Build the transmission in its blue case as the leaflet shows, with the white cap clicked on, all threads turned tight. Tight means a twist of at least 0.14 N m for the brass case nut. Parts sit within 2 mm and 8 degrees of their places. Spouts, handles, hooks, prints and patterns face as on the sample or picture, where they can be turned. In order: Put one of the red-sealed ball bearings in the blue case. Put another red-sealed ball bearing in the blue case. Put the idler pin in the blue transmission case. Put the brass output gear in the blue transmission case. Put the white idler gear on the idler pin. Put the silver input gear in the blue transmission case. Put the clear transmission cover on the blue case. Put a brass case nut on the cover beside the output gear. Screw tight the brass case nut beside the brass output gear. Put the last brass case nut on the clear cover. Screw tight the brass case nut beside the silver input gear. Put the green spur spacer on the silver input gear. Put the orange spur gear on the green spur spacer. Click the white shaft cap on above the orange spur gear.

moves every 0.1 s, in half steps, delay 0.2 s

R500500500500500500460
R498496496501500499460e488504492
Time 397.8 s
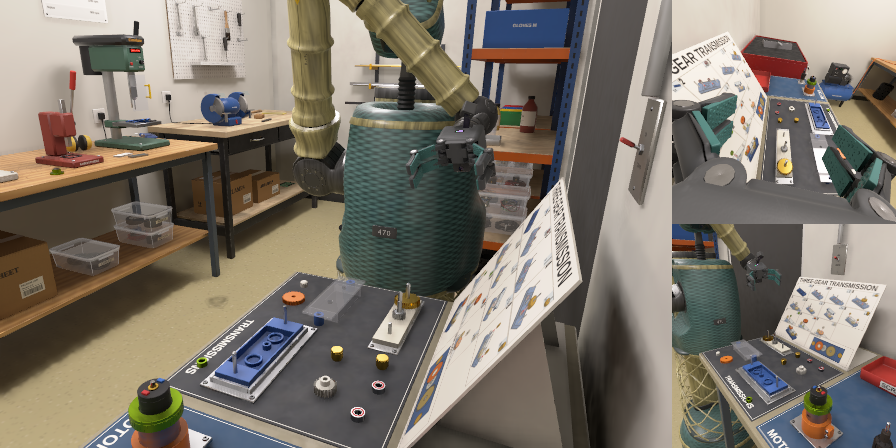C519 R549549452455538420416511553112e487446514

R495490490504500498460e467512480
R485496472510498495460e441520466
R473510447517496491461e417530457
R464520428525494488500e401540451
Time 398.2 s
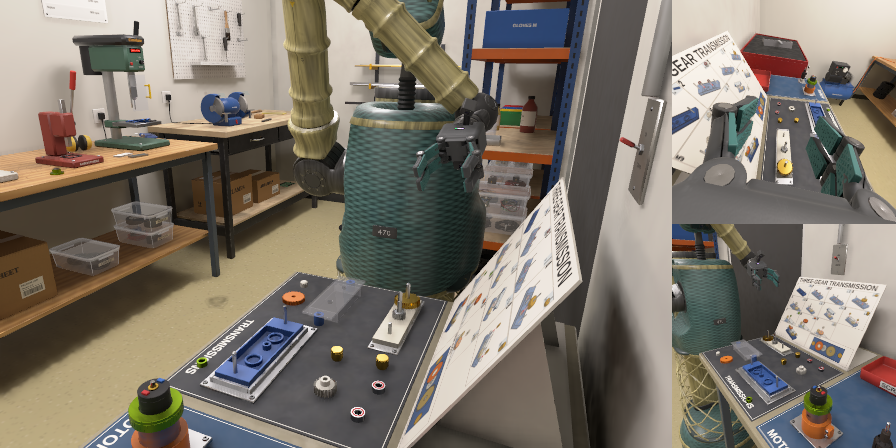C519 R549548451455541420416511553066e483447512

R458524416529494486500e389550448
R456526412531494485500
R456528412531492485500
R456528412531492485500
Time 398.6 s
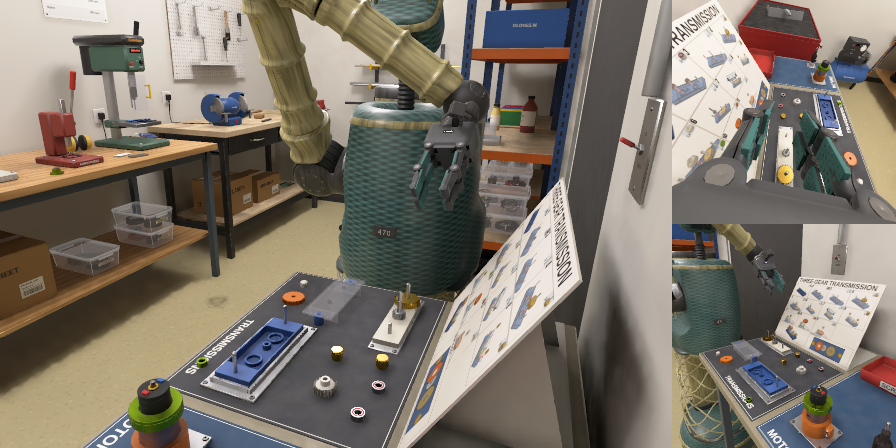C519 R540552434463560429415509552037e463456501

R455530414531494485500
R456534415529494486500
R458536414529492486500e436576454
R459538415531492488500e445580451
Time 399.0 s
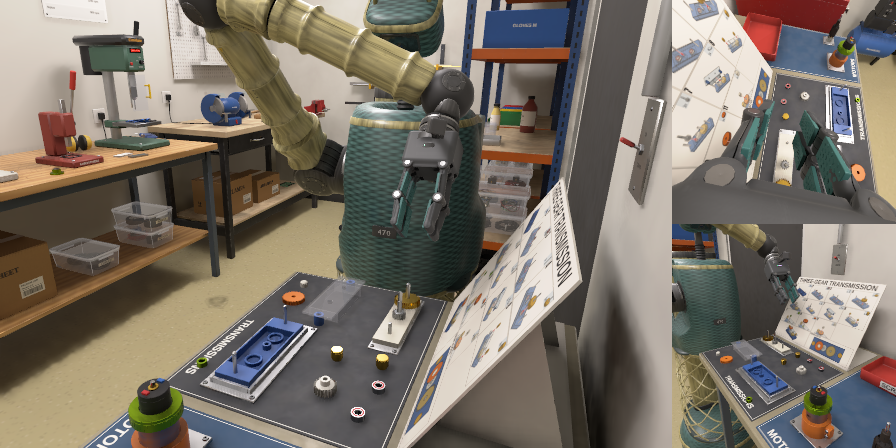C519 R531559415474579444413506550037e443471491

R456542415532494486500
R459548418531494488500
R462552421531494488500
R465560426531494488500
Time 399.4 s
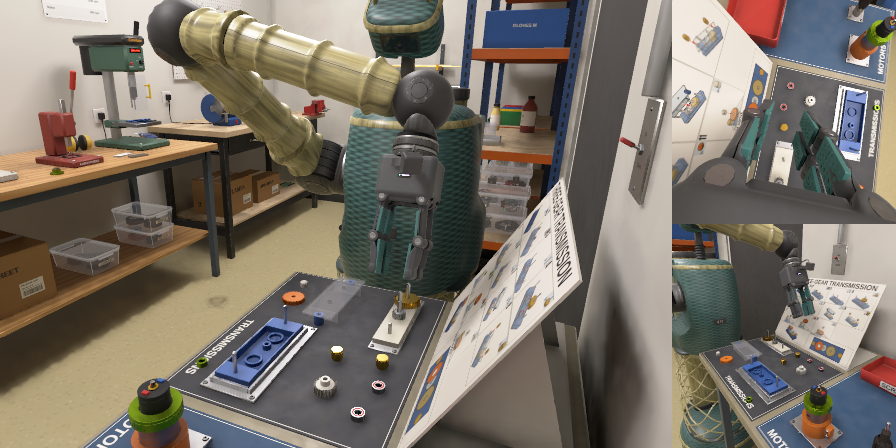C519 R522568396485592465411503546037e431488480

R467568433531494488500
R473572447528494488500
R480570462525494491500
R491558478517496494500
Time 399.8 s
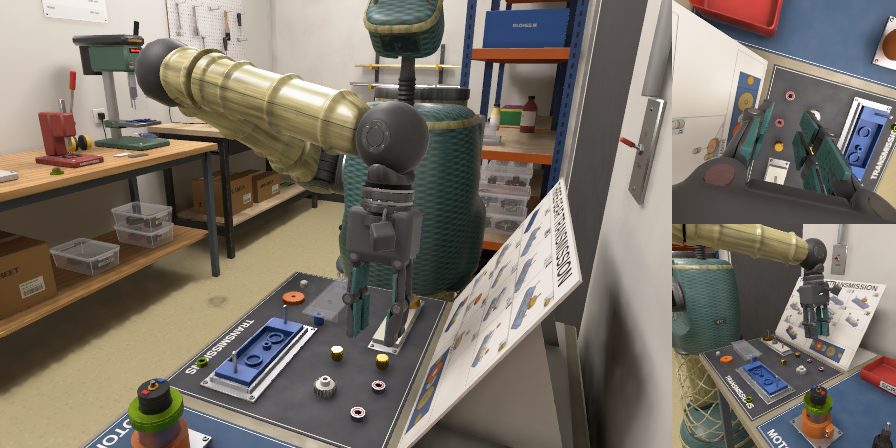C519 R514582381495599488410501543037e428505469

R497540492511498497500
R500520500e498522490
R500506500
hold
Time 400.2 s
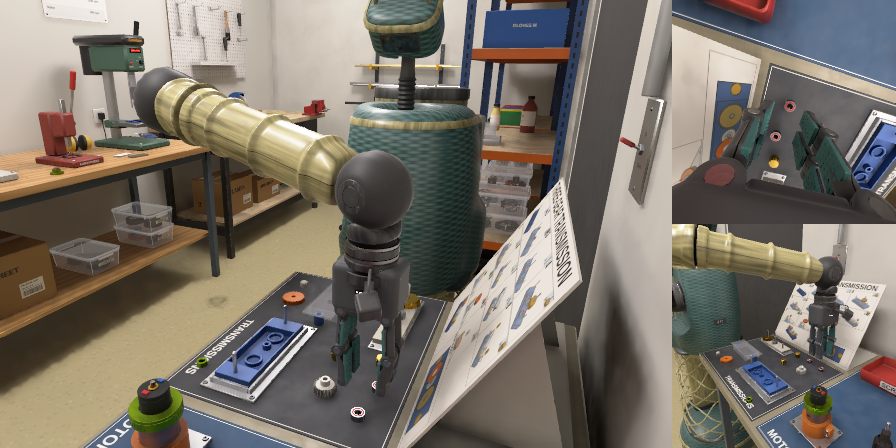C519 R512593377500600501408500540037e429517462

hold
hold
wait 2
R497516503
R493532507500500500490
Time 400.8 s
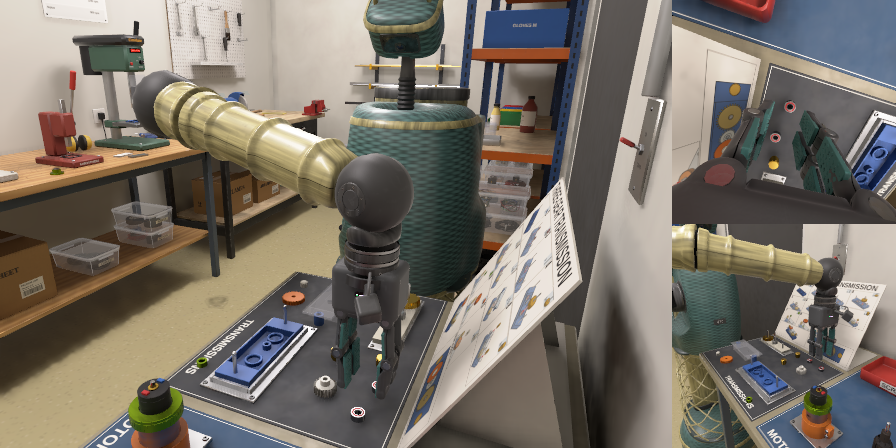C519 R512594377500600500408500540037e428518461

R493542507
R496540504
R500532503
R501522501
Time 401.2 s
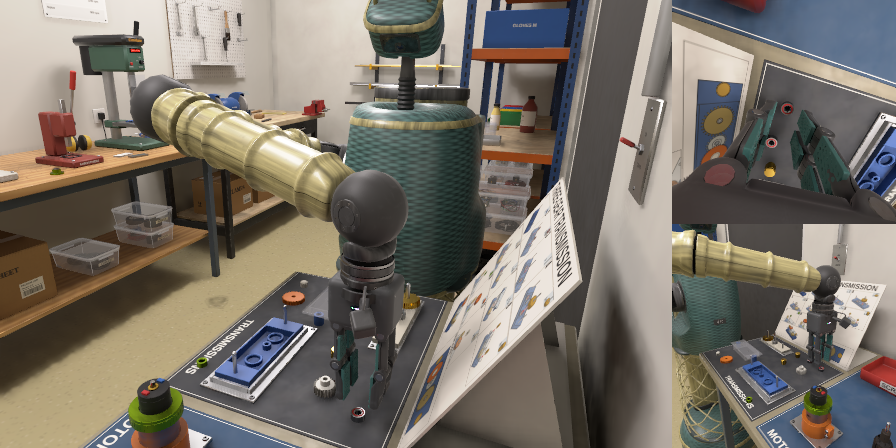C519 R511600378500600500408500540027e427520461

R500512500
R500504500
hold
R500500500500500500484
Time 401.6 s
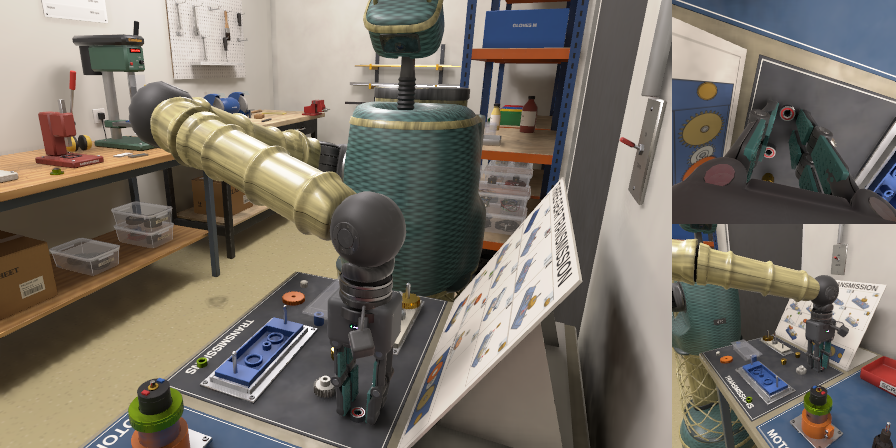C519 R511605378500600500408500540027e426523460

hold
hold
hold
hold
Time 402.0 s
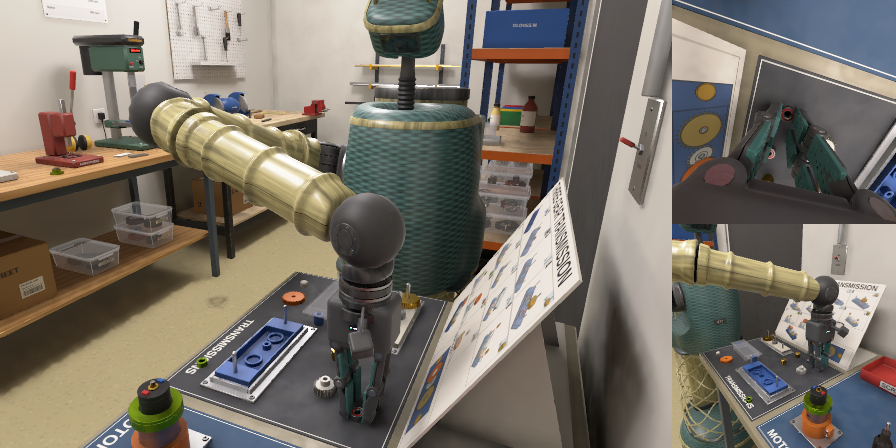C519 R511605378500600500408500540017e426523460

R501498501500500500492
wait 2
R500500500
R500498500
R494482503
R483466512
R460460531
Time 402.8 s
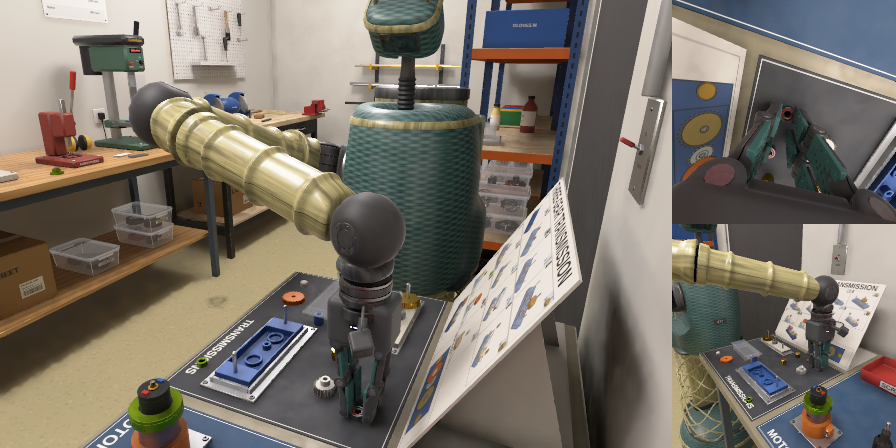C519 R511605378500600500408500540017e426523460

R435464549
R418472558
R414482562
R414490562e424502572
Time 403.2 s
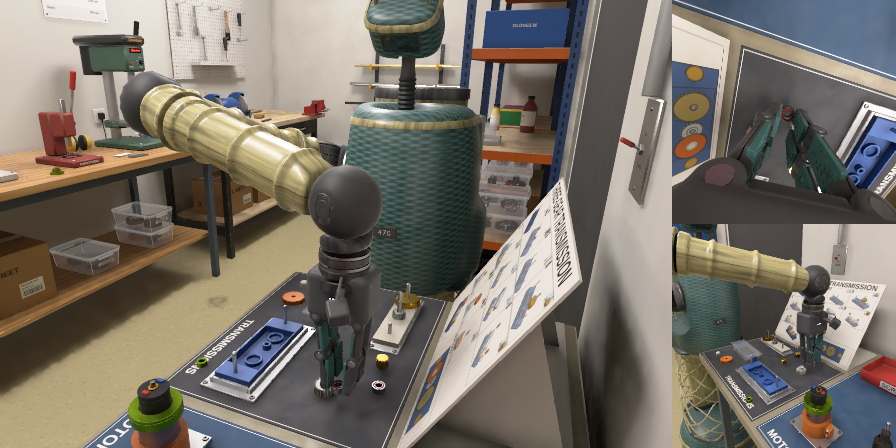C519 R502597384500600500408500540017e418518468

R416498561
R421508555
R434514547
R458520530
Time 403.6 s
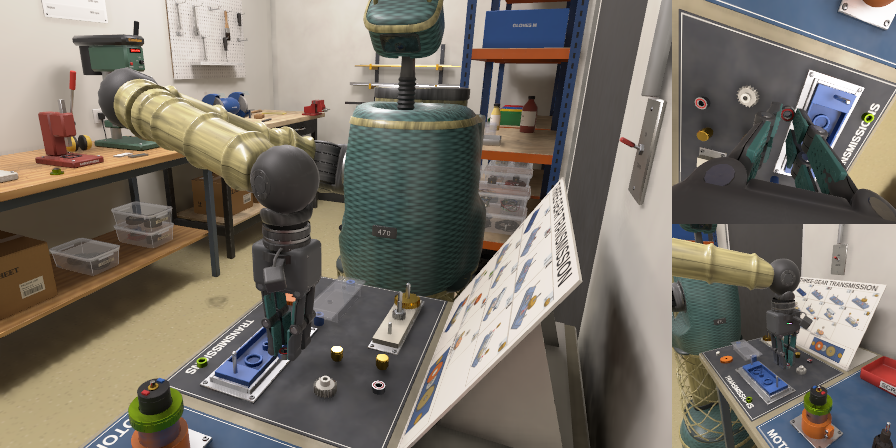C519 R484595397500600499408501540017e402518484

R481522515
R494514503
R500504500
hold
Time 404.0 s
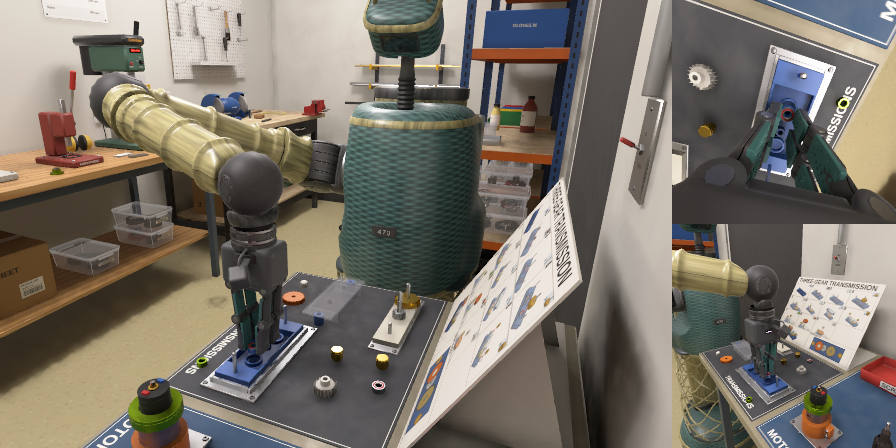C519 R473599405500600500408500540017e394520493

hold
hold
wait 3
R501504499
R503508497
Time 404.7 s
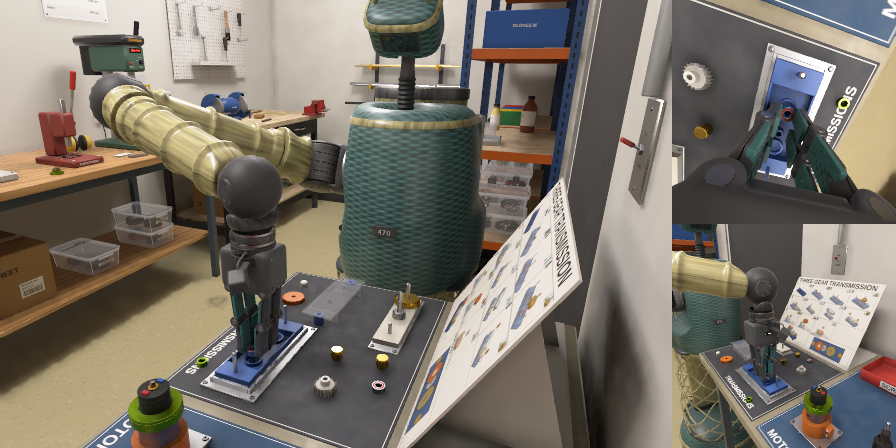C519 R473599405500600500408500540017e394520493

R501512499
R500514500
R500510500
R500506500
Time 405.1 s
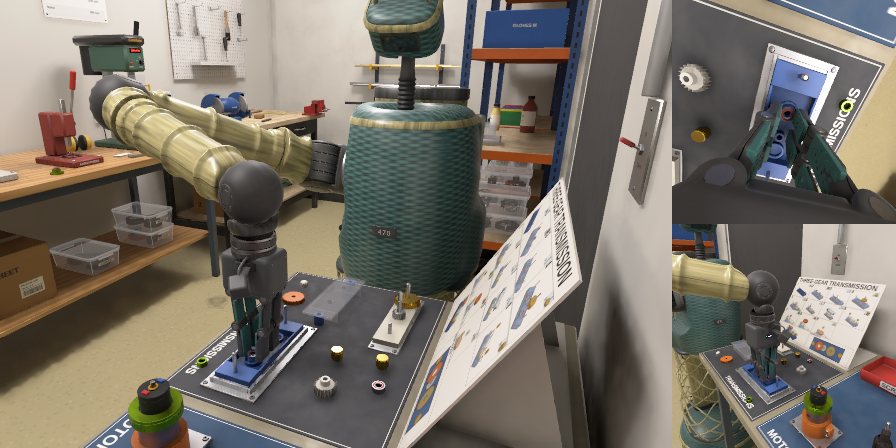C519 R473601404500600500408500540017e394520492

hold
hold
R500504500501500499510
R500504500501500499506
hold
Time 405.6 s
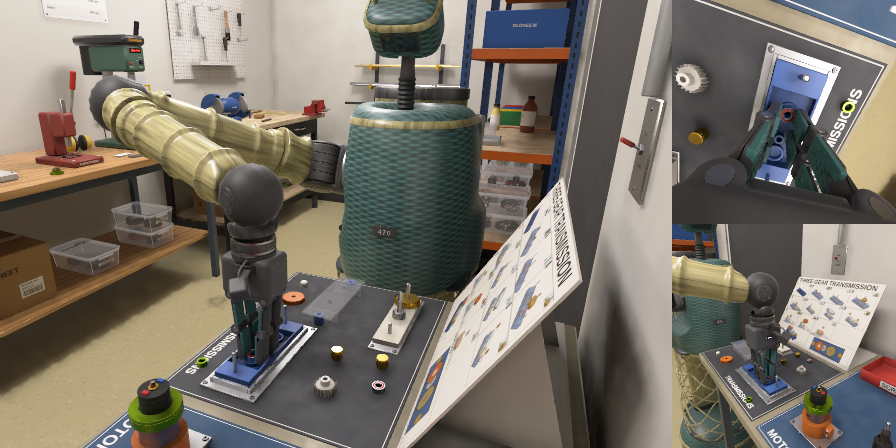C519 R473602404500600500408500540017e394521492

hold
hold
hold
R501498501
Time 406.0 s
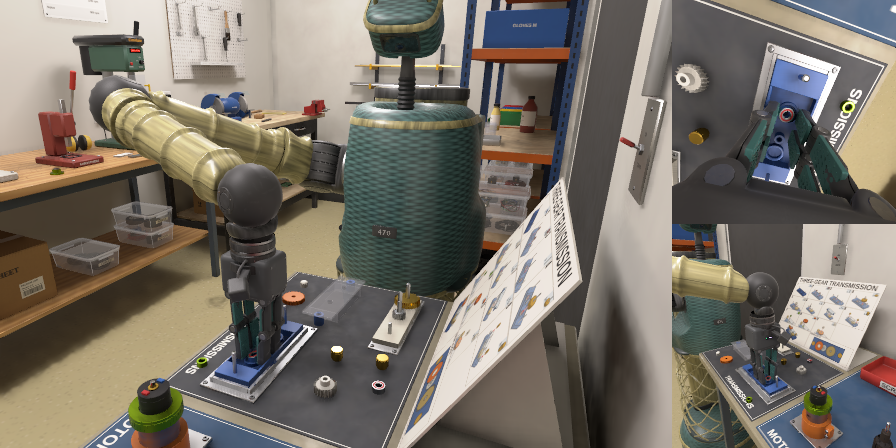C519 R473602404500600500408500540024e394521492

R501486501503500500500
R500482500504500498500
hold
hold
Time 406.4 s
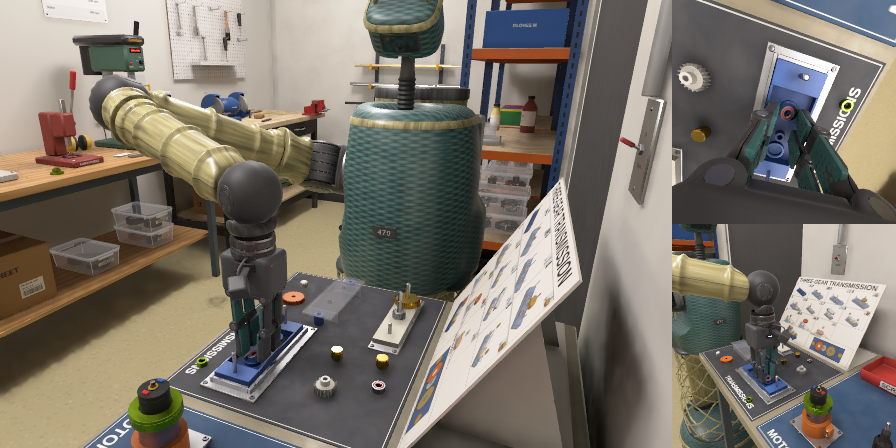C519 R473600404501600502408500540024e394520492

hold
R501500501500500500476
hold
hold
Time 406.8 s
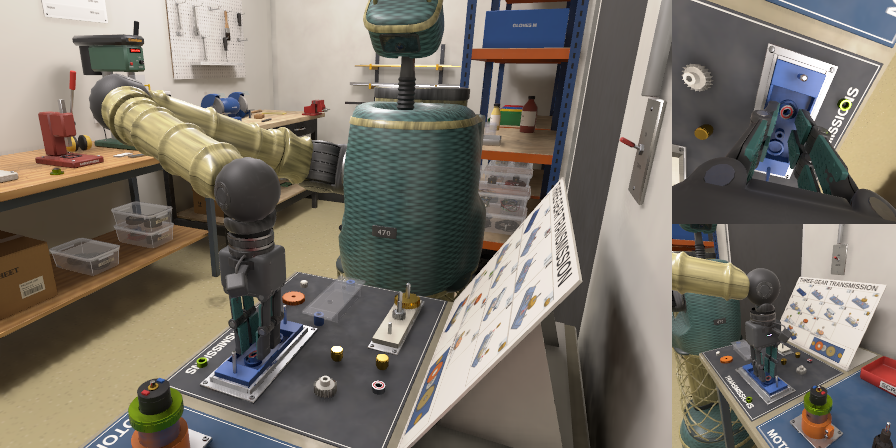C519 R473600404501600502408500540024e394520492

hold
hold
hold
R501504499
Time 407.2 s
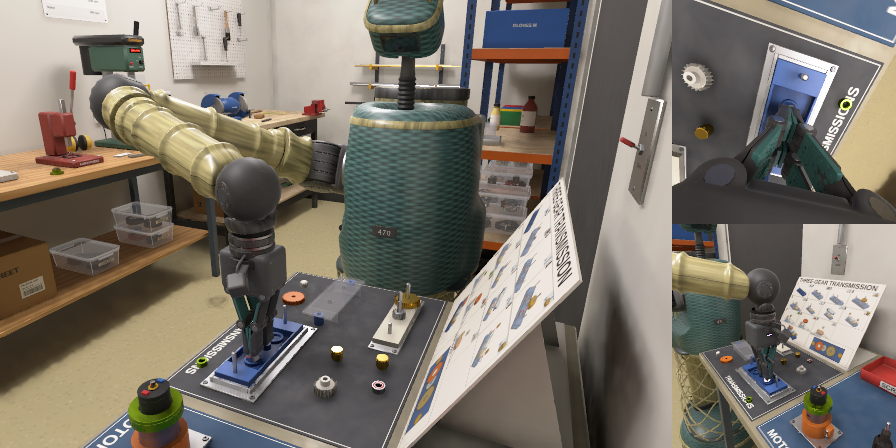C519 R473600404501600502408500540000e394520492

R501514499
R500522500e497516494
R501528501
R501534501
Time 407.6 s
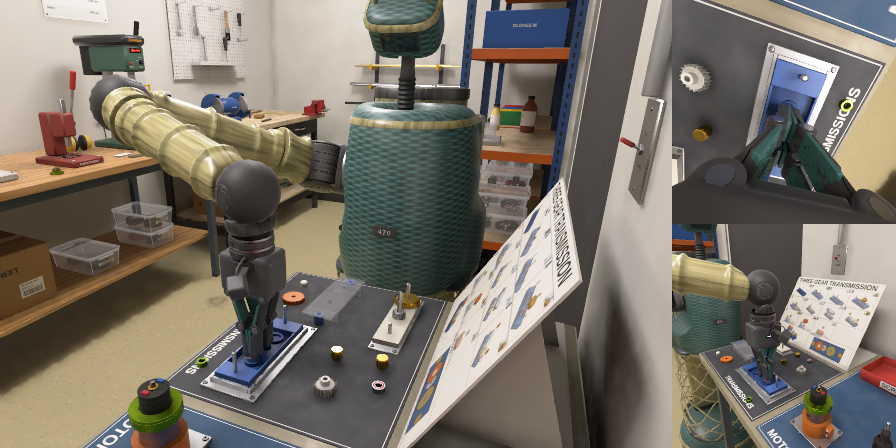C519 R473601404501600502408500540000e394521492

R500530500
R500532500
hold
hold
R499516499
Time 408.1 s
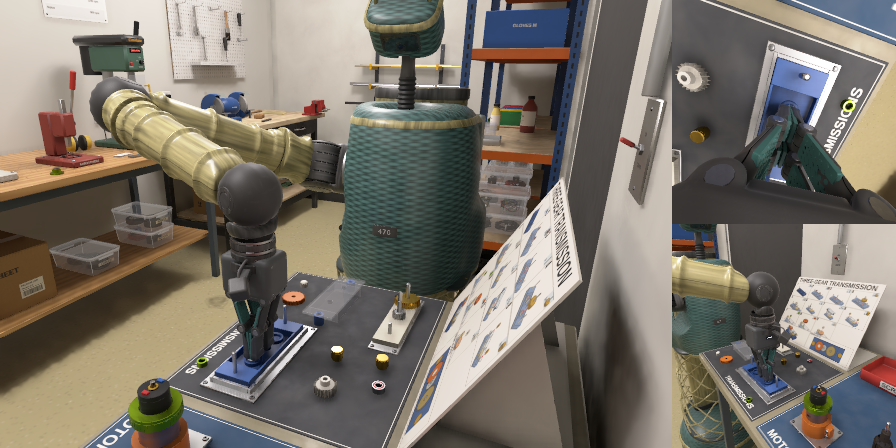C519 R473602404501600501408500540000e394522492

R500498497
R504478496
R515462492500500500500
R548458482
R577466465499500501537
